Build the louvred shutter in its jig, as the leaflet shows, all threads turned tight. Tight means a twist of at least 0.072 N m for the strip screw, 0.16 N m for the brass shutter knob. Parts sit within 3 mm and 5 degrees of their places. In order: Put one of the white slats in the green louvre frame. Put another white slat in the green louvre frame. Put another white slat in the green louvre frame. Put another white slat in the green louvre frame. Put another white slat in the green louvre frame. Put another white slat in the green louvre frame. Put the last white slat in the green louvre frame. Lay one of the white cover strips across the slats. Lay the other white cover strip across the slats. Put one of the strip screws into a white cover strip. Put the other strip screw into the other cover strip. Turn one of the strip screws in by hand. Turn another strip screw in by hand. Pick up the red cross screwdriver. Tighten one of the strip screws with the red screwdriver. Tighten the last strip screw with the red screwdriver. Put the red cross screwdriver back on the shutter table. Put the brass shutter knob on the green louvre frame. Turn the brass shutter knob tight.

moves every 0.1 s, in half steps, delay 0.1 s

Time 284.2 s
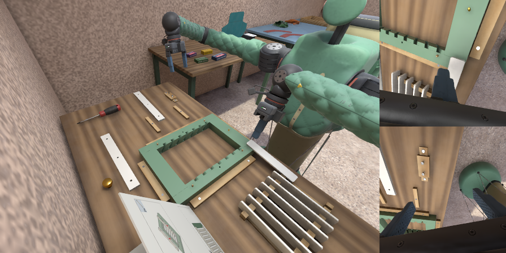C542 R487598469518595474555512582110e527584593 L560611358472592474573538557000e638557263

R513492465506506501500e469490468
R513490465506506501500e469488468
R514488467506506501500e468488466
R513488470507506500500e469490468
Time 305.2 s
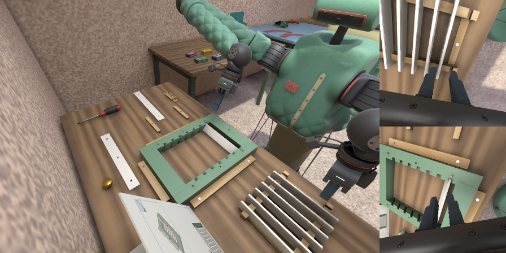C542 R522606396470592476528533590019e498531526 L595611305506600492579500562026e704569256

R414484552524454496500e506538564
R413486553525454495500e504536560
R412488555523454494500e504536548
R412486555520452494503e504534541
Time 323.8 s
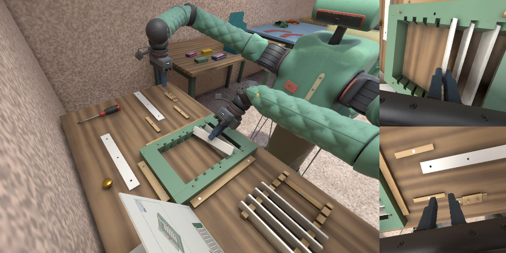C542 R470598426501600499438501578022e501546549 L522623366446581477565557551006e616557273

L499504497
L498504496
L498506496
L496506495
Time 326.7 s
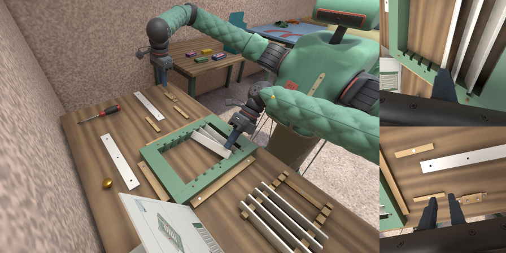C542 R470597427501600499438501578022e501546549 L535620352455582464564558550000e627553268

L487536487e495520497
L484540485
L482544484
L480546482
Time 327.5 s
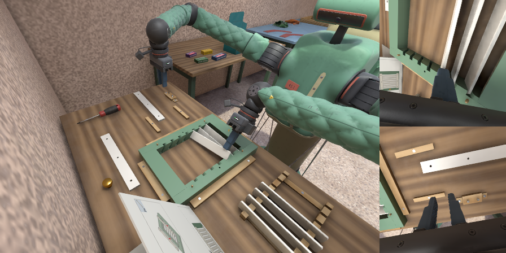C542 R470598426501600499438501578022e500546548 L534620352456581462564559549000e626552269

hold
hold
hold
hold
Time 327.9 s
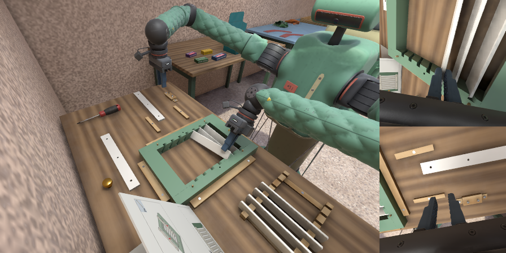C542 R470598426501600499438501578022e501546549 L534621351456581462564558550006e626552269

L504492500501500503497
R504498491500504500497
R512498455500530500500 L504492500500500500504
R520500418500556500500e473468416 L503490499500500500500
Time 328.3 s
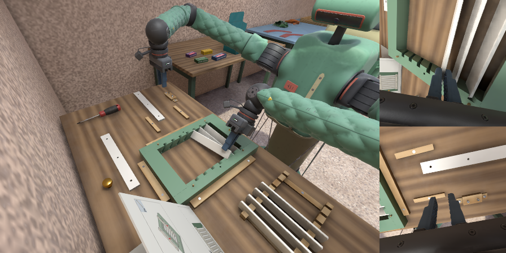C542 R470598425501600499441501580022e500545546 L534621352455581463564558550006e627553269

R523502395502568501496e470460395
R523502391500572500492e474462390 L504492498
R525500392499574502500e477468392
R524500397499572502500e483470391
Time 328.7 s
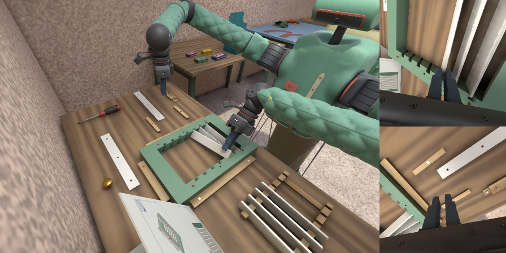C542 R474599404501600500486501599011e495536526 L534621352455582463565558550006e626552269

R525502395499572502500e486470386
R524502394500574500496e491472382
R524500394498572499500e495474382
R524500394499572502495
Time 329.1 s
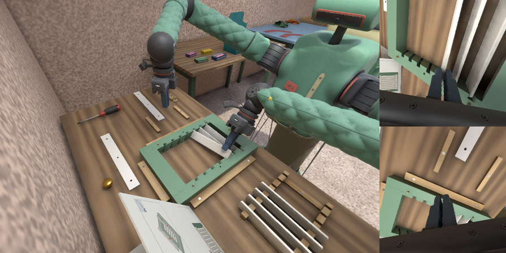C542 R478600381500600500538500593003e494528504 L534621352455582463565558550006e626552269

R524500397499572502500
R528502394499570502500e507484378
R544510402497544501500e508492388
R563518414499516502500e507502402
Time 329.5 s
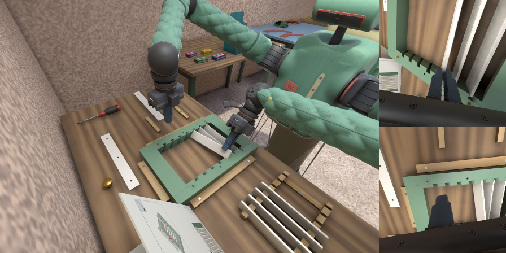C542 R483600360499600500577501564000e497523482 L534621352455582463565558550006e626552269

R571524424500502500500e505512408
R573524424e509512406
R573524421e512514405
R573524421e513518406
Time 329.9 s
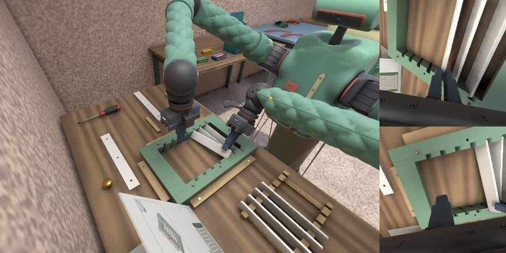C542 R496605345500600500579500561000e498523469 L534621352455582463565558550006e626552269

R571524424e515520407
R570526426e517522408
R555532440
R538542460
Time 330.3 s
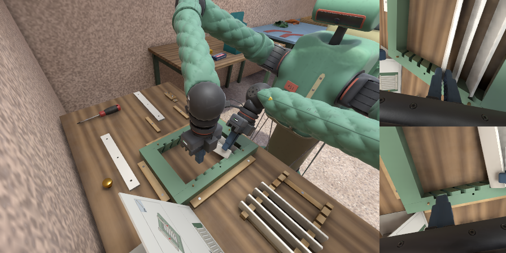C542 R510611328500600500579500562000e502524451 L534621352455582463565558550006e626552269

R521552483
R509554494
R502542501
R501526503
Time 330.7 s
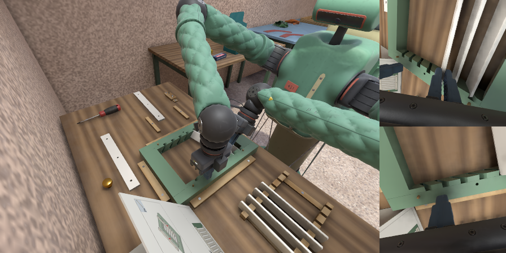C542 R515621323499600500579500562000e503529444 L534621352455582464565558550006e626552269

R502514504
R502514504
hold
hold
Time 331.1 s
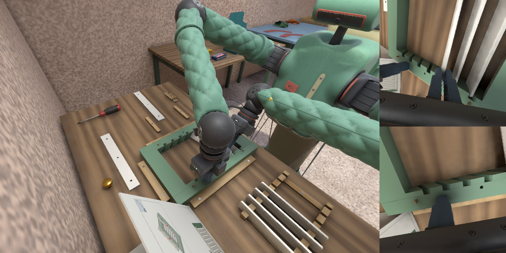C542 R515625323499600500579501562000e502531443 L534621352455582464565558550006e626552269

L503488502
L507486504497498501500
L508482505
L512480508498498499500
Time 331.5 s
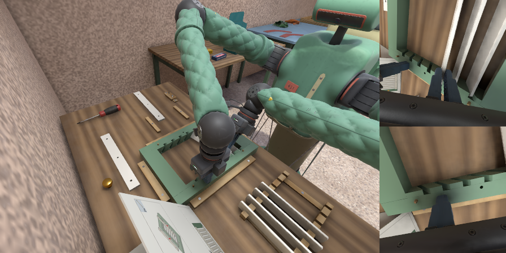C542 R515625323499600500579501562000e502531443 L535620352455581463564558550006e626552269

L507486507498498499500
L505492508498498499500
L505492508
L505492508498498499500
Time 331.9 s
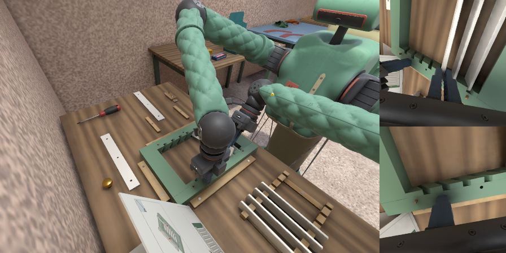C542 R515625323499600500579501562000e502531443 L536618353456581461564558550006e625550270

hold
hold
L501496503
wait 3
L500498504
L498498506
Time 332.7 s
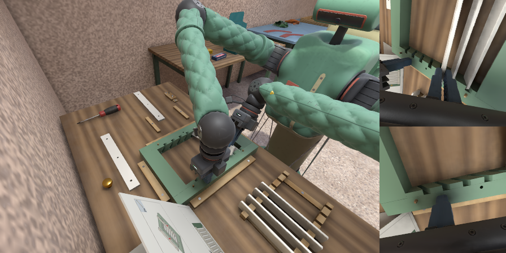C542 R515625323499600500579501562000e502531443 L536617353457581461564558550006e625549271

hold
hold
L500500500508508503500
L497502498516514508500
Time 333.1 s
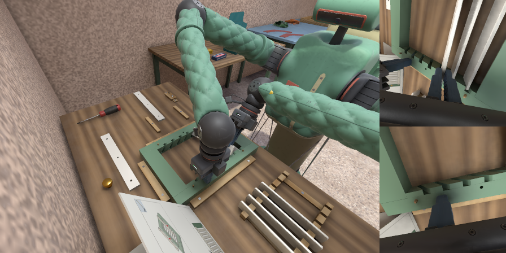C542 R515625323499600500579501562000e502531443 L536618354457581461564558550006e626550270

L496506495518516512500
L497508498514512511500
L496506500509508508500
L494504501e509512494
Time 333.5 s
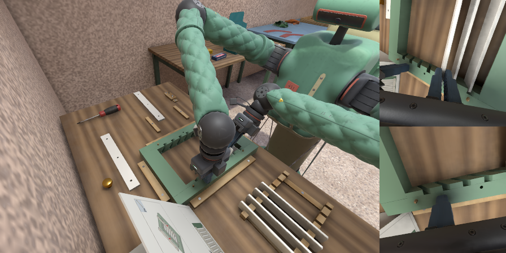C542 R515625323499600500579501562000e502531443 L535619352448582475565557551006e634557264

L494504501502502501500
L494506501502502501500
L496508500502502501500
L494506498502502501500
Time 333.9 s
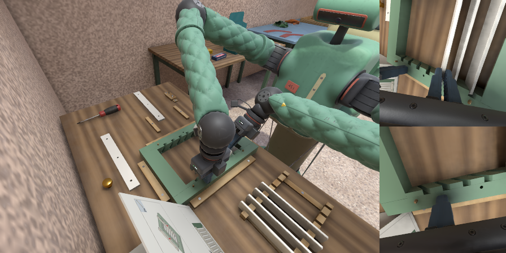C542 R515625323499600500579501562000e502531443 L535621352447581477565557550006e636558264

L492510497502502501500
L491514496502502501500
L491518496
L491518496
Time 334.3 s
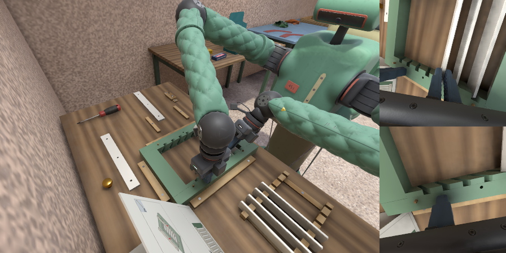C542 R515625323499600500579501562000e502531443 L533623350445581479565557550006e637561263

L489518495
L491516496
L489516495500500500500
hold
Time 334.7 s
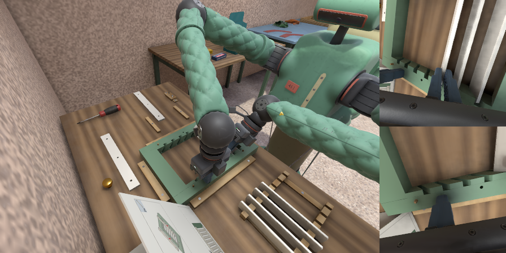C542 R515625323499600500579501562000e502531443 L532625349445581479565557550007e637562262

hold
hold
L497502501
L499498502498498499510
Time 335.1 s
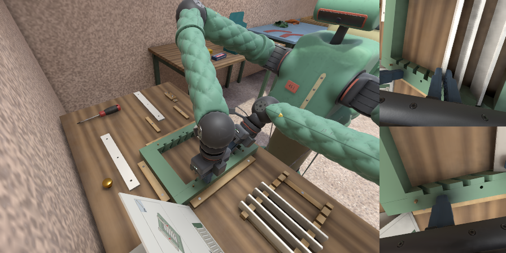C542 R515625323499600500579501562000e502531443 L532626349445581480565557550006e637563262

L501498503498498499507
hold
L502496501500500500500
R501506503 L503492502
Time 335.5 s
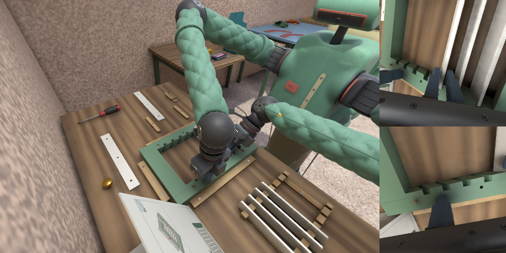C542 R515625323500600500579500562000e502531443 L531626349445581479565557550013e637563262

R501470503e505492496 L516470513e506484502
R503432507499500502500e510474507 L533448519499500497504e513470501
R504418527493500507500e508460532 L547444502501500491500e535470494
R504436553490500512500 L555460474504498486505e559486486
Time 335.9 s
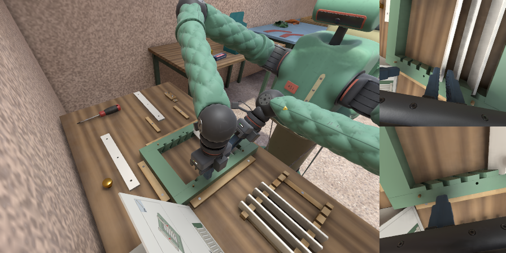C542 R515617323499600499579501562000e503527444 L536620351446582479566556550016e638559263

R498466577486500517500 L560476444506496480500e585496476
R498488592484500521500 L562488426506496476500
R497498600482500524500 L563492417506496473500
R497498603482500524500 L562492419506496473503
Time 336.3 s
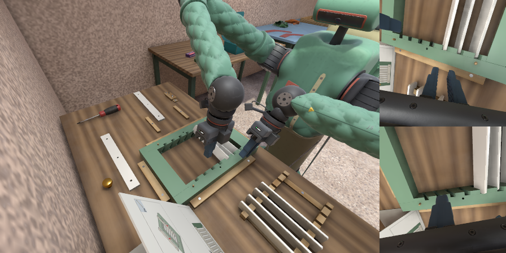C542 R515611342483598487577521560000e503515467 L550615336461591482573542555018e659556258

R498496606480500523500e503470598 L563490417506496473500e587512487
R497496603480500523500 L564488420507496474500e579510492
R497494603482500524500 L565488418506496473500e574514493
R500496603482502524500 L565488418506496473503e571516494
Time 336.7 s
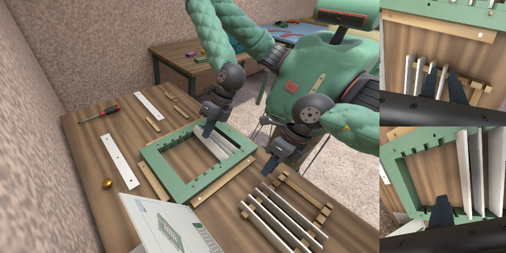C542 R515611363467590473571543556000e505508489 L563613319480597486577524558021e678559255

R500500595483502522500 L563488417506496473500e564514496
R499508583485500519500e482534579 L563488417506496473500e558512499
R497526556492500512500e471550545 L563488417506496473500e550514499
R496542528497500505500 L560488422506496473500e542512501
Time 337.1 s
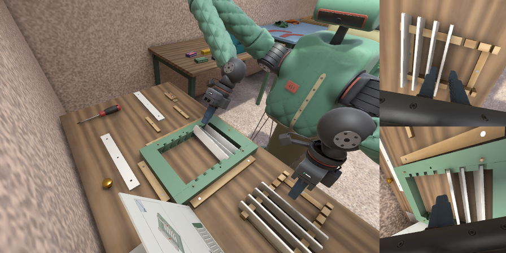C542 R515613379455582464565557550000e504512506 L577611301499600491579507561024e692561255

R492544505e468552487 L540492450504498483500
R492532495e462562489 L516496482502500494503
R491520496e470550490 L501496503498500499500
R491512499
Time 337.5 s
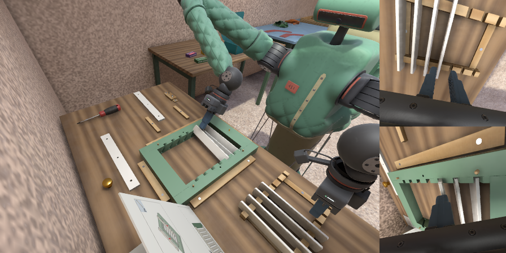C542 R513620379455582465564557550000e499519506 L582611294506600493579499562024e697562256

R493510496499500502500
R496510495
R496512495
R492512497
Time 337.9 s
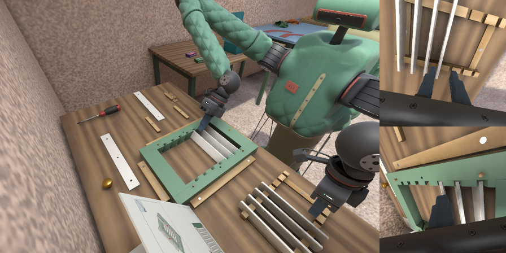C542 R512623378454581465564558550000e497523504 L581611295506600493579500562027e696562256

R492512497
R492510497 L501496503
hold
hold
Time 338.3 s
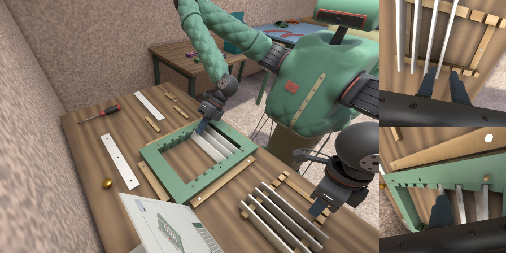C542 R510626377454581465564558550000e496525503 L581611295506600493579500562027e696562256

hold
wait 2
R500498504
hold
hold
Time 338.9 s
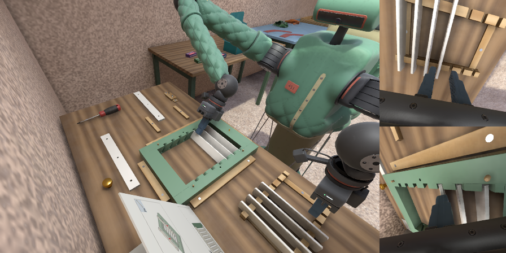C542 R510626377454581464564558550000e496525503 L581611295506600493579500562027e696562256

hold
R513474513e507488507 L481528521505500503496
R527448525503496499500e518470524 L465560539511500509495
R531432537516478501500e530454538 L464570541511500509500
R524432544531460501510e534450546 L476560530507500507500
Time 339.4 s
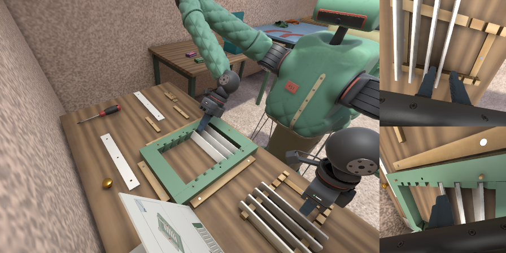C542 R512621379454582465564558551000e498522506 L578617298504600496579499562027e693564255

R493444555538448501507 L489550517
R457460563539444499509 L496536507501500503478
R432474568537444498500e498542584 L498518503
R427476569535444497506e487564579
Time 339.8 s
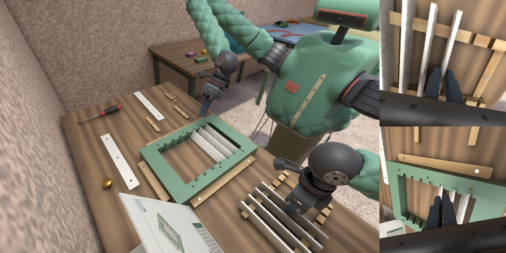C542 R511610389465589472541542581005e504515520 L575628302500600500579500562007e691567254

R424480570535440494500e489562569 L501504503
R425476568532438492504e498544558
R426476566529440492500e501534546
R428476567527440491503e501532539
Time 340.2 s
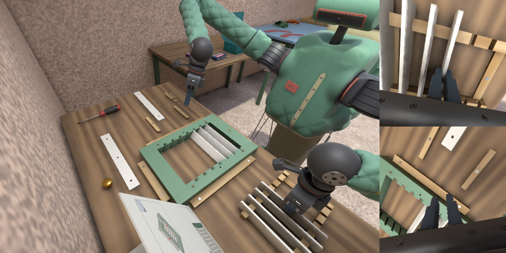C542 R496605403479596482503519598015e504526537 L574628302500600499579500562006e691567254

R427476569524438489500e499532531
R424476570522436488504e496530524
R425474568520438487500e496522514
R430476564517440485500e494520506
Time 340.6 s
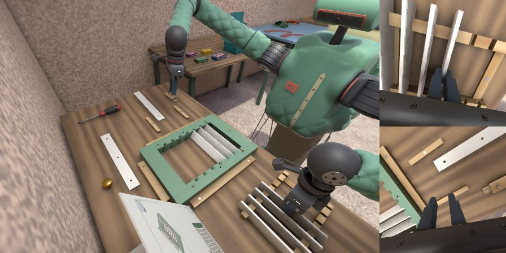C542 R480601417492599492462504592022e505533546 L574628302500600499579500562006e691568254

R457482541511460490500
R485492516
R502496501502498501500
hold
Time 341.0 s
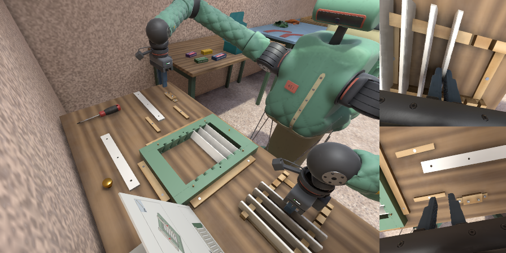C542 R470598426501600499437501578022e505536549 L574628302500600499579500562006e691568254

hold
L502496501
L502484501
L502462501
